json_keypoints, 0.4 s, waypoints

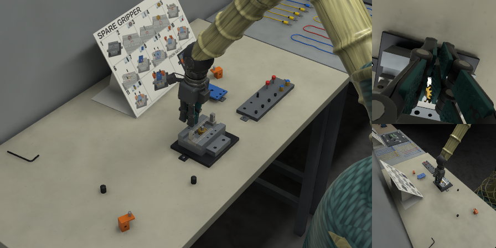R 787 -302 75, 14 0 -99, 6 -100 1, 6. Base. Camera -110 747 1164, 51 -59 -63, -75 -66 0
{"arm": {"points": [770.2, -302.6, 193.4, 786.4, -289.1, 74.6, 788.0, -315.5, 74.7]}, "base": [0.0, 0.0, 0.000]}

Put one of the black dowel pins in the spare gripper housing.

{"arm": {"points": [770.0, -302.5, 193.1, 785.8, -283.4, 74.2, 788.2, -320.9, 74.4]}}
